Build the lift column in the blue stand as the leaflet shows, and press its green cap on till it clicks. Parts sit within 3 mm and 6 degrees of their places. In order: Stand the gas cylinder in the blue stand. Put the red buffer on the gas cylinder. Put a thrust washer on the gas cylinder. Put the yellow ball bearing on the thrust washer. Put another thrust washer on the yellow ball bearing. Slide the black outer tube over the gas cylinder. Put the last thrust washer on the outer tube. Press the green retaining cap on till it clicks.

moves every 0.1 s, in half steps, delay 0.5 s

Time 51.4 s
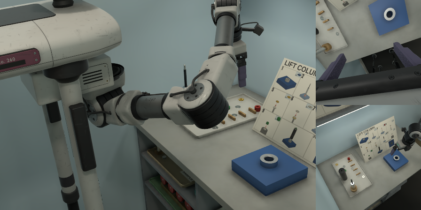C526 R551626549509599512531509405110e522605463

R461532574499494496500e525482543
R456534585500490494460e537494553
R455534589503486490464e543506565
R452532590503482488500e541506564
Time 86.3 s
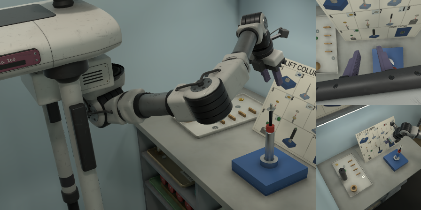C526 R586638567533590528565500424038e529605473

R500548604502478499500
R499548602502478499500
R497550601500478500500
R494550603501478498500
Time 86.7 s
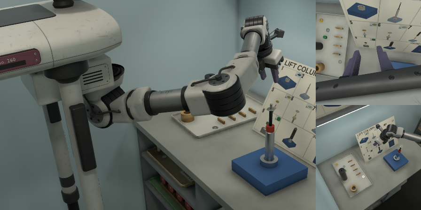C526 R588646590528590534577500436038e539611490

R493554602502478499500
R491554600502478499500
R490556597501480498500
R488556597501480498500
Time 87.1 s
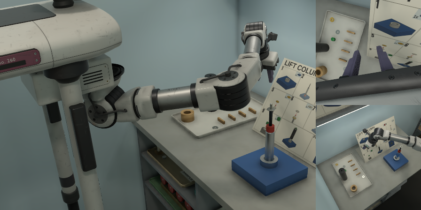C526 R588655609523590538585500448038e543615503

R486558596502480499500
R484560595502480501500
R483562593500480500500
R479566590501480498500
